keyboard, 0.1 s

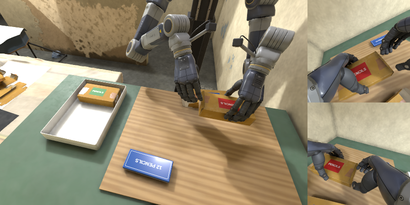R 169 366 391, 48 87 -10, -20 0 -98, 41, tips 15 19 124, 21 75 126, 4 75 125, -12 76 122, -27 78 109. L 272 393 354, -27 96 10, 23 -3 97, 86, tips 15 4 124, 21 -97 125, 4 -97 125, -13 -97 121, -28 -96 106. Base. Camera 547, 2 74 68, 100 -3 0

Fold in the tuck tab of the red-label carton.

R> d2 r5 s4 x1 L> x15 index 1 1 1 ring 0 2 1 little 1 0 0
